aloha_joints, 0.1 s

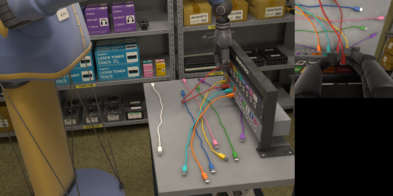R joints 108 10 -117 90 -62 17 62, 805 86 159, 3 8 -100, -32 94 6, 6, tips 0 -18 176, 15 7 178, -15 14 178. Torso joints 779. Base. Camera 883 -1335 802, -26 83 -49, 96 25 -7
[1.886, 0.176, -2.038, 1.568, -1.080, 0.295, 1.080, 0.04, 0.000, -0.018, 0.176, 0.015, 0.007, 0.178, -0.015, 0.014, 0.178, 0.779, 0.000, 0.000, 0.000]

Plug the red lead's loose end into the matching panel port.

[1.885, 0.173, -2.039, 1.552, -1.073, 0.288, 1.072, 0.00, 0.000, 0.005, 0.166, 0.015, -0.011, 0.170, -0.015, -0.003, 0.171, 0.779, 0.000, 0.000, 0.000]
